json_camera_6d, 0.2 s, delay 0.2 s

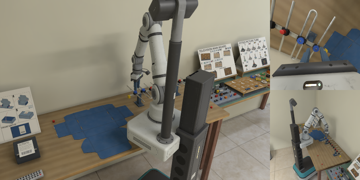R 13 -18 1743, -2 87 50, -45 44 -78, 34. Base. Camera 1003, 2 -87 -49
{"arm": {"position": [0.013, -0.018, 1.743], "rotation": [0.892, 0.240, -0.382, -0.451, 0.435, -0.779], "gripper": 0.034}, "base": [0.000, 0.000, 0.000]}

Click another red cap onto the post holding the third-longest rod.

{"arm": {"position": [0.107, -0.029, 1.734], "rotation": [0.965, 0.151, -0.214, -0.260, 0.475, -0.841], "gripper": 0.034}, "base": [0.000, 0.000, 0.000]}
